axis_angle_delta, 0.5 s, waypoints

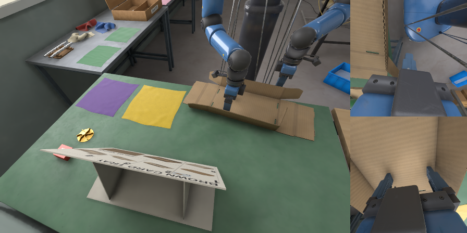R 342 -70 15, 0 0 -100, 99 -15 0, 94. L 186 139 36, 0 0 -100, -99 15 0, 0. Base. Camera 911 -94 578, -59 -27 -76, -32 94 -9

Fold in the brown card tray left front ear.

right position: -0.1 -0.1 -1.2; rotation: 0.08 0.98 0.16 0.7; gripper: 9.4
left position: 2.4 4.0 -0.4; rotation: -0.39 0.70 -0.59 0.9
base: 0.0 0.0 0.0
